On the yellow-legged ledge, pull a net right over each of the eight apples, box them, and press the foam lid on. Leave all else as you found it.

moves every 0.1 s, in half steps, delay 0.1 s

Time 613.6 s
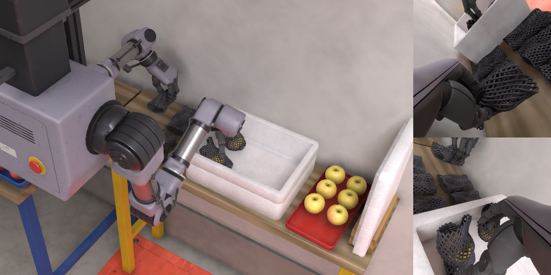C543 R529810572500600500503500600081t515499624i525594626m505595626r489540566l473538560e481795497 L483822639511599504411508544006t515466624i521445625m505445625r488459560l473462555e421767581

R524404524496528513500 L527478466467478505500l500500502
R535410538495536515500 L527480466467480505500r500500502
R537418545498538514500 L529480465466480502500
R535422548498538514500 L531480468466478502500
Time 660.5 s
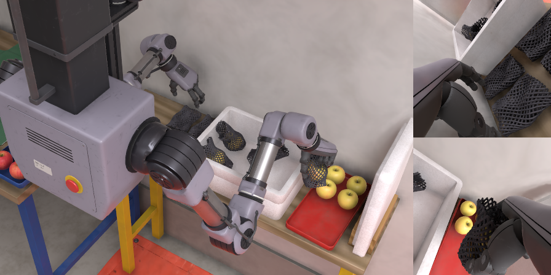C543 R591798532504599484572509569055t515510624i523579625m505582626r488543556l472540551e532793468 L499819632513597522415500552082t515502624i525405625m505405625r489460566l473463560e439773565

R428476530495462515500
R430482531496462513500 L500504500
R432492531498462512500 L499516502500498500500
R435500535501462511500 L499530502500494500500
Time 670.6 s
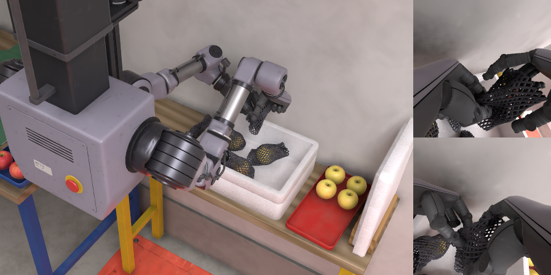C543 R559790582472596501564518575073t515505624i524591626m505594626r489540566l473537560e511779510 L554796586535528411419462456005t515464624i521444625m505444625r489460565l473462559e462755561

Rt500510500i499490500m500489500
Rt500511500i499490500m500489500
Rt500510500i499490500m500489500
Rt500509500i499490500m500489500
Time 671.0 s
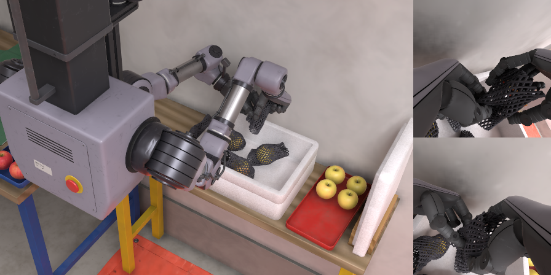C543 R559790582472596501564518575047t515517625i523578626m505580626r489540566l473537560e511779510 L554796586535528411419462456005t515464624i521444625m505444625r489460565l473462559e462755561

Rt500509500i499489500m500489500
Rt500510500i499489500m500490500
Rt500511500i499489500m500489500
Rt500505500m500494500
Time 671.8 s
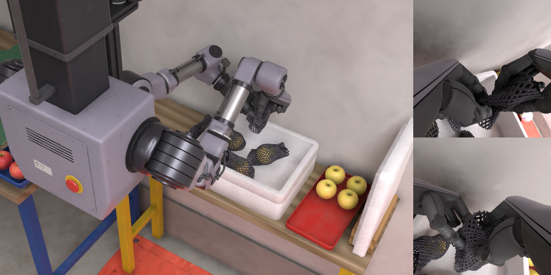C543 R559790582472596501564518575006t515537623i521556625m505559624r489540566l473537560e511779510 L554796586535528411419462456005t515464624i521444625m505444625r489460565l473462559e462755561

Rt504528486i499485494m500488494r500500497l500500497
Rt503525488i499486494m500490495r500500497
Rt503522490i499486495m500491496l500500498
Rt502519492i499487496m500492497r500500497l500500498
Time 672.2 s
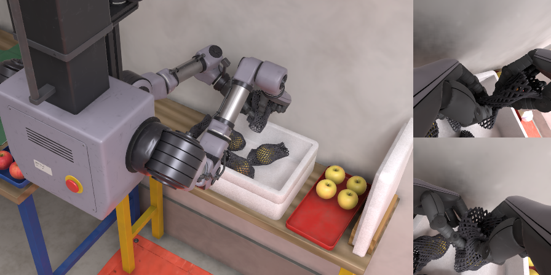C543 R559790582472596501564518575000t515541622i521557625m505555623r489540562l473537556e511779510 L554796586535528411419462456005t515464624i521444625m505444625r489460565l473462559e462755561

Rt502515494i499489496m500494498r500500497l500500498
Rt501511497i499491498m500496499l500500498 Lt500503500i500497501m500497501
R501500498t501508498i499493498m500498499r500501497l500501498 Lt499517502i502482503m500482503r500500501
R502500494t501505499i500495499m500499500l500501498 Lt500532501i503471502m500467501l500500501
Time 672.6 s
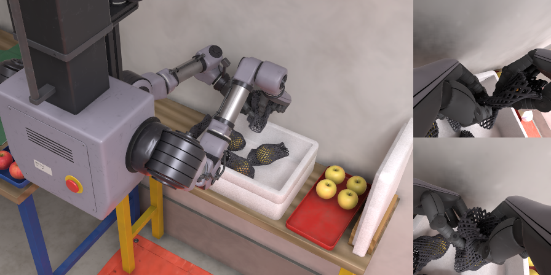C543 R559790582472596501564518575001t515540623i521556625m505555624r489540559l473537554e511779510 L554796586535528411419462456006t515464624i521444625m505444625r489460565l473462559e462755561

R502500492t500504499r500501499 Lt500533500i503470500m500466499r500500501
R507502485t500503499m500499500r500501500l500501499 Lt500522498i502477498
R510504474t500502500i500497499m500499500r500501502l500501501
R516504461t500501500r500500503l500500502 L496502501504502499500
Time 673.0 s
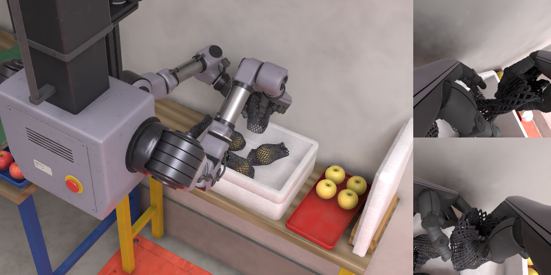C543 R560790580472596501564518575003t515539624i521556626m505556625r488542557l473539552e512781508 L554796587535528411419462456078t515500625i525408626m505406626r489460566l473462559e462755561

R522504455500502500500m500499500r500499504l500500503 L486502504509506497500
R540504452499512496500r500499503 L472504508518512495500
R565504453497524491500r500499503l500499502 L460506513527518494500
R588504458496534486500t500501500l500499502 L453508517531520493500
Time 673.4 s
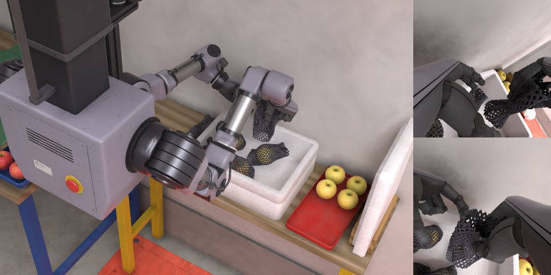C543 R566791570474597502568517571003t515538624i521555626m505556625r489541561l473539555e517784501 L550797588531536412415468457082t515502624i525405626m505405626r489460566l473462559e460758560

R602502468498536485500m500501500r500500502 L451508516531522493500
R608500476498536485500 L450508514531522493500
R612498482499536483500m500499500r500500501l500500501 L450508514531522493500
R609504485499536483500m500499500 L450508514531522493500
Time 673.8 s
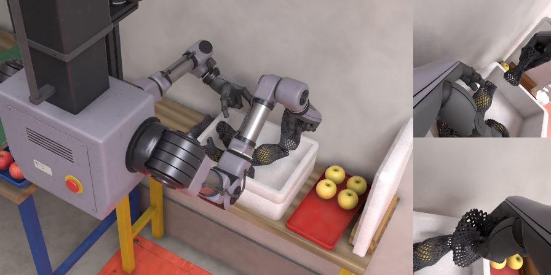C543 R587791564485599505585510551004t515537625i521555625m505557625r489541563l473538557e529783497 L539800591521554418408482465082t515502624i525405626m505405626r489460566l473462559e456764559

R607514485501536484500r500500501 L448508513531522493500
R605532486500538485500 L448508511531522493500
R596552485500538485500 L449510510531524493500
R574562489500534485500l500500501 L447514509531524493500
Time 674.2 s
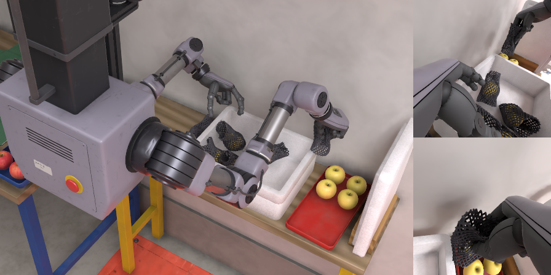C543 R610796561496600508596501527004t514537625i521555625m505556625r489541564l473538558e537779496 L529802594513570430403494476082t515502624i525405626m505405626r489460566l473462559e452769557

R546560493500526487500 L446518506531522493500
R522546496500516492500 L447520503531522493500
R508526500 L447516503531522493500
L446510505531522493500
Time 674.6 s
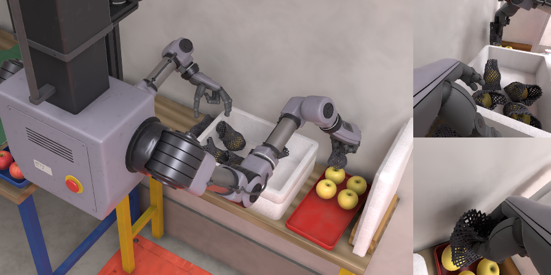C543 R619805559504600507599495512004t514537625i521555625m505556625r489541564l473538559e537779496 L519805596508583444401502490082t515502624i525405626m505405626r489460566l473462559e449774555

L444506504531524495500
L446506505531524495500
L445508502533522493500
L445508502531522493500
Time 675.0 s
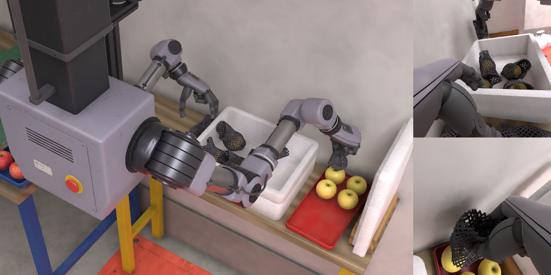C543 R619806559505600508599495512004t514537625i521555625m505556625r489541564l473538559e537779496 L506808598505594466401508509082t515502624i525405626m505405626r489460566l473462559e443782549

L444510500531522495500
L445510502531522495500
L444512500531522495500
L446514500531522495500
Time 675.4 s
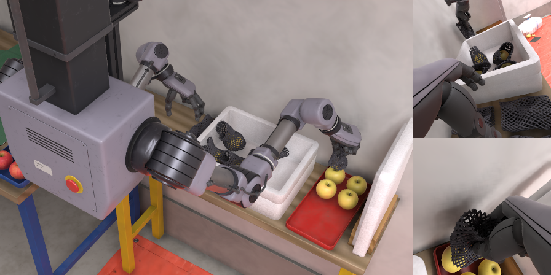C543 R619806559505600508599495512004t514537625i521555625m505556625r489541564l473538559e537779496 L495810599506599488404509526082t515502624i525405626m505405626r489460566l473462559e436787545

L446518498533524495500
L449522497533524495500
L453528496531522495500
L463532497528520496500
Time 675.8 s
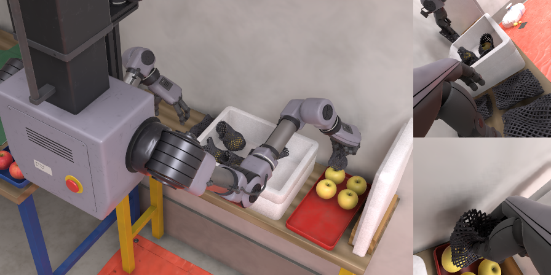C543 R619806559505600508599495512004t514537625i521555625m505556625r489541564l473538559e537779496 L484814600510599509410505543082t515502624i525405626m505405626r489460566l473462559e428793539

L475532499522516496500
L488524498513510498500
L496512499
hold
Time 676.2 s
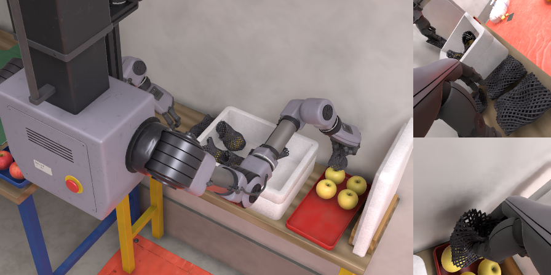C543 R619806559505600508599495512004t514537625i521555625m505556625r489541564l473538559e537779496 L479819600513597522415500552082t515502624i525405626m505405626r489460566l473462559e425795535

L502500501500500500500
hold
R499506502
R502516507
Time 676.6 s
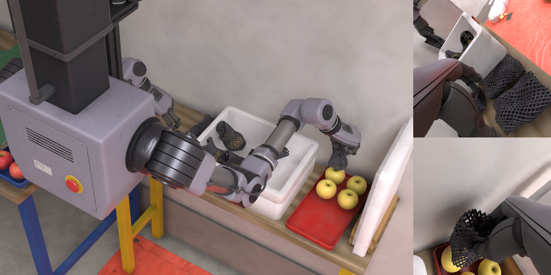C543 R619807559505600508599494512004t514537625i521555625m505556625r489541564l473538559e537779496 L480819600513597522415500552082t515502624i525405626m505405626r489460566l473462559e425795535

R503526509
R503532509
R502536507
R501538504
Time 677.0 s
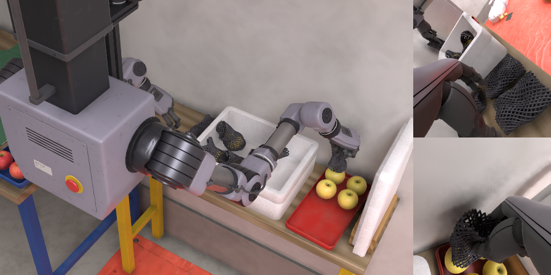C543 R620813561505600508599495512004t514537625i521555625m505556625r489541564l473538559e537779497 L480819600513597522415500552082t515502624i525405626m505405626r489460566l473462559e425795535

R500534500
R499530496
R499528491
R497528489
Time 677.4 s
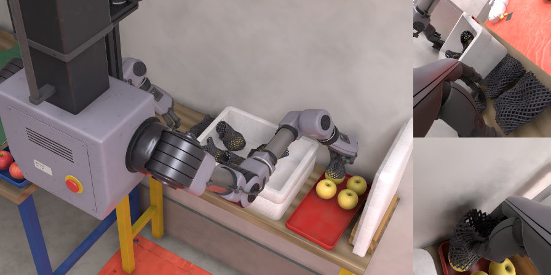C543 R620819561505600508599495512004t514537625i521555625m505556625r489541564l473538559e536780496 L480819600513597522415500552082t515502624i525405626m505405626r489460566l473462559e425795535

R497526491
R497524497
R497520503
R498514508
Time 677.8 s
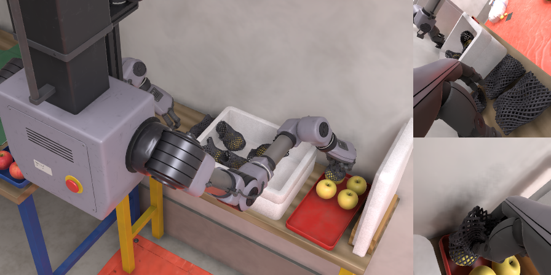C543 R619824560505600508599494512004t514537625i521555625m505556625r489541564l473538559e535781495 L480819600513597522415500552082t515502624i525405626m505405626r489460566l473462559e425795535

R498508508
hold
hold
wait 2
R500504500t501500500i500501500m500502500
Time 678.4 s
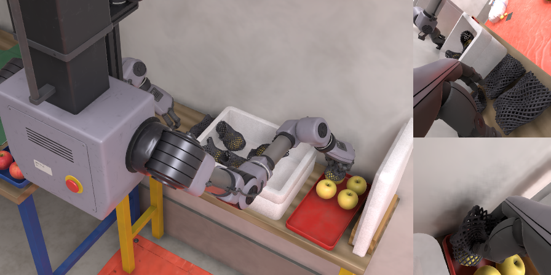C543 R619825561505600508599495512004t514537625i521555625m505556625r489541564l473538559e535781495 L480819600513597522415500552082t515502624i525405626m505405626r489460566l473462559e425795535

R501506502t500492500i501510501m500510501r500499501
R501510502t500483500i502519500m500518500l500500501
R499512504t500481500i502520500m500518500r500500501
R499516502t500483499m500515499r500500501
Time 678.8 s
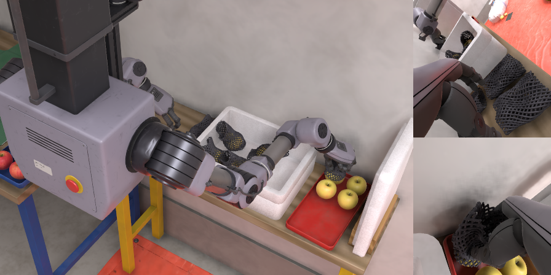C543 R619827561505600508599495512034t515523625i523572626m505572625r489540565l473538559e535780496 L480819600513597522415500552082t515502624i525405626m505405626r489460566l473462559e425795535

R499520502t500488499m500506500
R502520501t501492499
R502522501m500499501
R500522500t500499500m500499500
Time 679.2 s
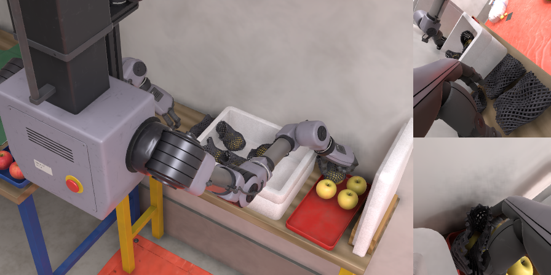C543 R619830562505600508599494512054t516510624i523579626m505578625r489540566l473538559e535780497 L480819600513597522415500552082t515502624i525405626m505405626r489460566l473462559e425795535

R500522500t500507501i500497500 L498500499
R498524499t500511500m500498499r500500498l500500498
R499528498r500500497
R499528498r500500497l500500497
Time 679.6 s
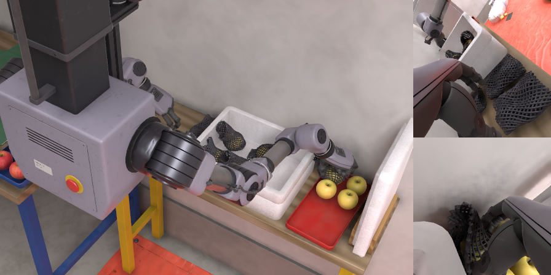C543 R619833562505600508599494512061t515505624i524581626m505581625r489540565l473538558e535779497 L480819600513597522415500552082t515502624i525405626m505405626r489460566l473462559e425795535

R501528498r500500497
R499524498m500495500r500501498l500501498
R497524497r500501498
R495522496
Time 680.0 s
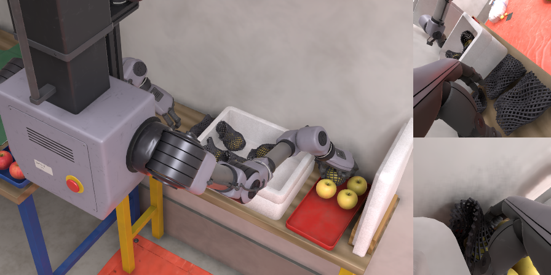C543 R620836562504600508599495512061t514506623i524581626m505582625r489540561l473538556e536778498 L480819600514597522415500552082t515502624i525405626m505405626r489460566l473462559e425795535

hold
hold
R496506499
hold
